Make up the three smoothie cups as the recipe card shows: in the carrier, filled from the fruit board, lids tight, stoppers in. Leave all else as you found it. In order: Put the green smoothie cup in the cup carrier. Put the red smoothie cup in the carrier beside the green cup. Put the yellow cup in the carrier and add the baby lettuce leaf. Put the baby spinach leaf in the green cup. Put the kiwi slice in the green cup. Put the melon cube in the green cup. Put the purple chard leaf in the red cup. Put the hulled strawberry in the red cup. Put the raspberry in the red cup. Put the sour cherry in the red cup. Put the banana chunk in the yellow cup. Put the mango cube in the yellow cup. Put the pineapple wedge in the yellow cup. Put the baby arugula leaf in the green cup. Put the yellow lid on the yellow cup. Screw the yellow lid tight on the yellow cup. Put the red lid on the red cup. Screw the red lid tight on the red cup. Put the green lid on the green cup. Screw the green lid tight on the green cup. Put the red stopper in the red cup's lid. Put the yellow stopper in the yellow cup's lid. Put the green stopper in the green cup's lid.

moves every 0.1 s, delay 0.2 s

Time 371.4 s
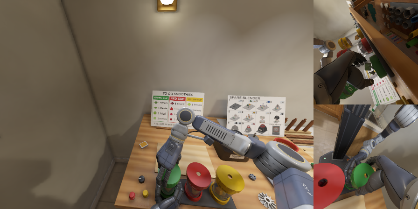C530 R515611312500600499437500423088t516495625i524597625m506599625r490540566l479539559e594576302 L514635312508517598400499508058t516488625i522416625m504415625r488414621l473414609e419629223

R500501500501531500500r500500497l501501497
R501502499500544500500t504565487i497464497m499464494r500500497l501501498e533502474
R501502500500549500500l501501498
R500502500501550499500m500464494r500500497l500500498e530490473
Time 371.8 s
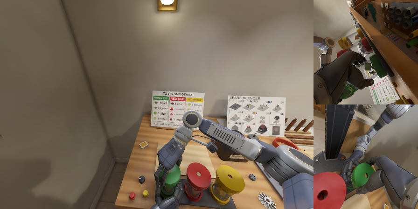C530 R515611312500600499408499461084t514499626i525596625m506599625r490540562l479540555e603577295 L514635312508517598400500508058t516489625i522416625m504415625r488414621l473414609e419628223

R500502501501550499500
R501502501501548499500t504563488r500501497l500500498
R502502500501544499500
R502502500501542499500e502483498
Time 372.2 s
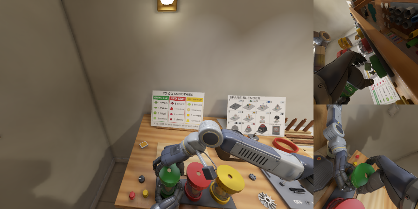C530 R515611312500600499403500523084t515499626i526597625m507599625r490540559l479540553e614571286 L515635312508517598400499509058t516489625i522417625m504415625r488414621l473414609e419629223

R502502500500542499500i496463498r500501498l500501498
R502502500500542499500
R502502500500543498500
R502502500500546498500t505562488r500501499l500501500e462481536
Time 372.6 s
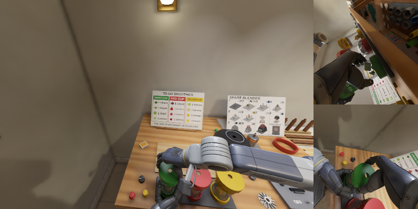C530 R514611312499600500434499575084t515499626i526596625m507599625r490542557l478541551e611564288 L515635312508517598400499509058t515488625i522416625m504415625r488413621l473413609e419629223

R502502500500548499500
R502501499500549499500e444484536
R503501499500549499500e442468527
R503501499500549499500e443451515
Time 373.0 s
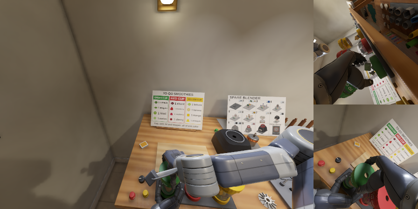C530 R514611312499600500499500600084t517499626i526596625m507599625r490543556l478542551e592557304 L515635311509517598400499509058t514488625i522417625m504415625r488413621l473412609e419629223

R503501499500546499500e451461508
R503501499500541499500e462476503
R503501499500534499500e474486502
R504500498500528500500
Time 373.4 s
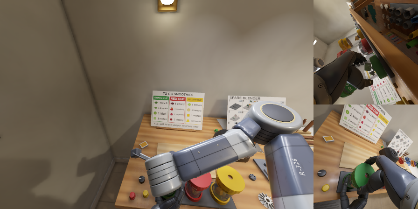C530 R515611312499600501560500580083t510499625i527595626m509599625r490543556l478542551e571542308 L515635311510517598401499510058t513489625i522417625m504415625r488412621l474412609e419629223

R504500497500519500500t516562489i493465497m496463494 Li498535491m501520495r501511500l498507502
R503501497499510499500t523562489m495462494
Rt526562489i491465497 Lt511439473
Rt525563489m494462494
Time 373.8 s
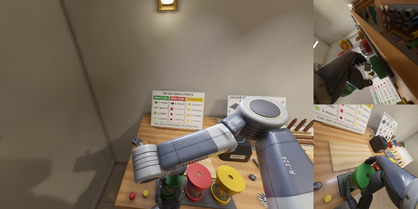C530 R514611312500600501577499564082t503499624i529594626m511599625r490543556l478542551e566541309 L515636310512517598401499512058t512489625i521418625m505415625r488413621l473412609e418628223

R503501498t523560490i492465497m495463494 Lt510440474i499532493m500518497r500509500l499505501
Rt510530501i496484501m497482500 Lt504468494i499516498m500509499r500504500l499502501
R503500498t497500500i501500500m501500500 L498498504t499500500i500499500m500500501r500499500l500499500
R503496498499497501500t496499500i501501500m501502500e506495497 Lt499502500i500498500m500498500r500498500
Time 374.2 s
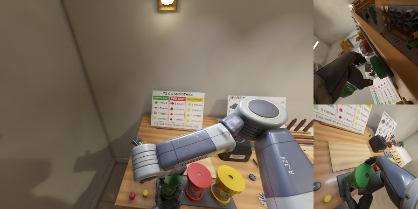C530 R515611313500600501577499564083t509498625i528594626m509599625r490543556l478542551e566541309 L515636310512517598401499512058t513489625i521418625m505416625r489413621l473412609e418628223

R502491498499484501500t497499500i501503500m501503500e514489493 Lt500503499i500497500m500498500r500497500
R501487498500474500500t498500500i500503500m501504500e521487491 Lt500503499i500497500m500497499r500497500l500499500
R501488499500469500500t502497500i498507500m499505500r500499502l500499502e527493490 Lt501508499i500492500m500492500r500492500l500495498
R500489499500467500500t506494499i497508499m497504500r500499504e533507493 L499499491t502516498i500485500m499484500r500488500l499487494
